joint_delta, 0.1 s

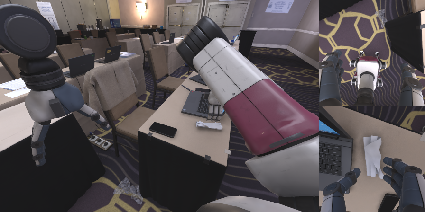R joints 131 13 -59 84 -122 60 -38, 499 -619 87, 0 0 -100, -72 69 0, 51, tips 0 -35 145, 23 34 147, 0 34 147, -23 33 147. L joints 141 10 75 90 123 83 -17, 531 -22 269, 0 0 -100, 0 -100 0, 126, tips 0 76 145, 23 -74 147, 0 -74 147, -23 -74 147. Torso joints 123. Camera 218 -53 520, 67 -50 -55, -60 -80 0

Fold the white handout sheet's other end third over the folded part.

R482490506485505518555507t500496500i500504500m500504500r500504500
